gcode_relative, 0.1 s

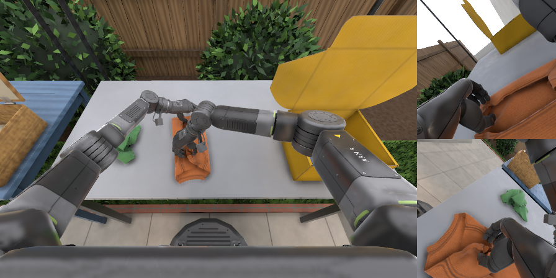R 407 84 39, 1 -16 -99, -7 98 -16, 32, tips 15 23 124, 21 70 125, 4 70 125, -12 70 122, -27 72 109. L 600 76 25, 10 -35 -93, -26 89 -36, 30, tips 15 -25 124, 21 -69 125, 4 -69 125, -12 -70 122, -28 -71 109. Base. Head 0 54. Camera 74 1 630, 57 0 -82, 0 -100 0

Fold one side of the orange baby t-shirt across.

T1 G91 G1 X-0.4 Y4.5 Z0.3 A1.4 B0.0 C0.0 S31.8
T2 G91 G1 X0.2 Y2.1 Z0.2 A0.6 B0.0 C0.0 S29.6
